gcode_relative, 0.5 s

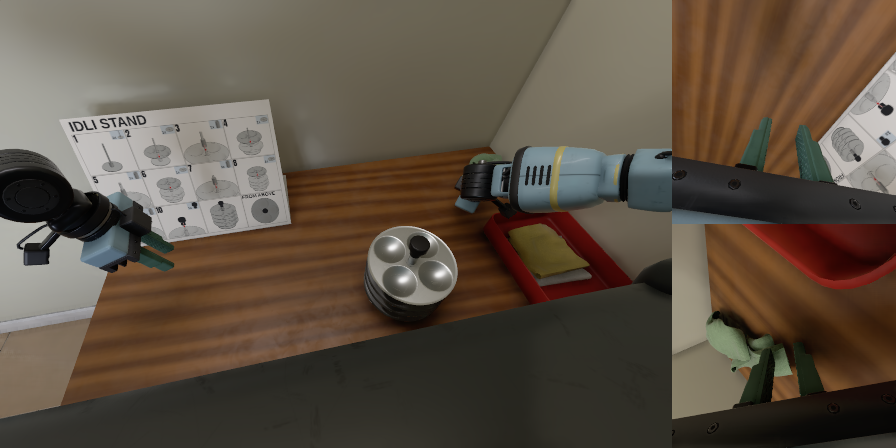R 576 -487 24, 46 -49 -74, -50 54 -67, 23. L 450 247 144, 5 -25 -97, 99 16 1, 29. Base. Camera 153 -14 566, 58 -12 -80, -20 -98 0

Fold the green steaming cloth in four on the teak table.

T1 G91 G1 X7.5 Y-8.8 Z1.9
